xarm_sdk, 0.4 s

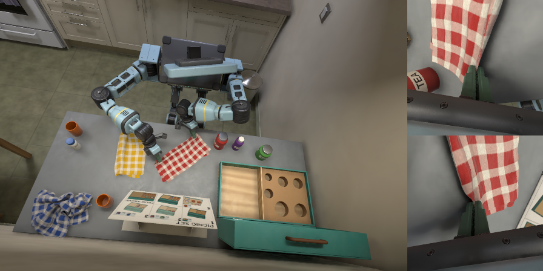R 625 -123 21, 39 37 -84, 62 58 54, 2. L 452 58 22, 39 38 -84, -62 -57 -54, 2. Base. Camera 973 3 1111, -44 10 -90, -6 99 13
right.set_servo_cartesian([625.2, -123.3, 20.9, 147.5, -0.2, 133.3])
right.set_gripper_position(16)
left.set_servo_cartesian([452.3, 58.1, 21.8, -147.4, 0.5, -46.8])
left.set_gripper_position(16)
base.move(0.0, 0.0, 0.0)

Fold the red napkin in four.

right.set_servo_cartesian([619.2, -129.1, 24.8, 147.5, -0.2, 133.3])
right.set_gripper_position(249)
left.set_servo_cartesian([445.7, 52.9, 26.5, -147.3, 0.6, -46.7])
left.set_gripper_position(248)
base.move(0.0, -0.2, 0.0)
